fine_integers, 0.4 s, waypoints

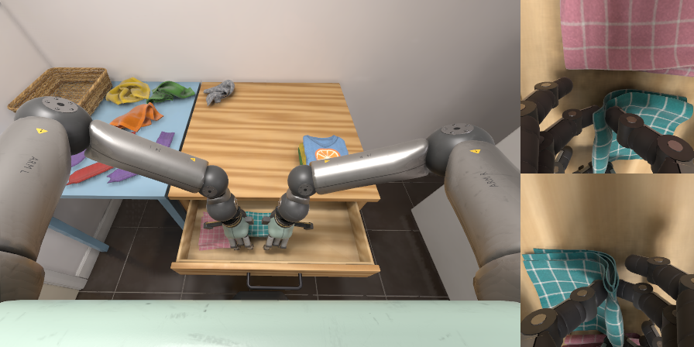R 381 -43 735, 6 17 -98, -100 2 -5, 1, tips 0 -7 143, 23 25 147, 0 12 145, -23 45 154. L 380 55 735, 5 -17 -98, 100 1 5, 1, tips 0 7 143, 23 -41 153, 0 -12 146, -23 -41 153. Base. Head 0 54. Camera 128 0 1443, 58 0 -82, 0 -100 0
38078,-4293,73488,-20873,21272,1214,142,0,-734,14343,2303,2488,14659,0,1178,14486,-2303,4468,15375,38030,5463,73511,21026,21133,-1317,103,0,690,14341,2303,-4067,15318,0,-1183,14603,-2303,-4136,15324,0,0,0,10,9500

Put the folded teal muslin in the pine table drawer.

37972,-4284,73389,-20873,21273,1226,953,0,-1334,14543,2303,2479,14664,0,1578,14586,-2303,4432,15376,37915,5471,73538,21025,21127,-1319,36,0,180,14092,2303,-4031,15318,0,-533,14363,-2303,-4139,15324,-3,0,-1,26,9502
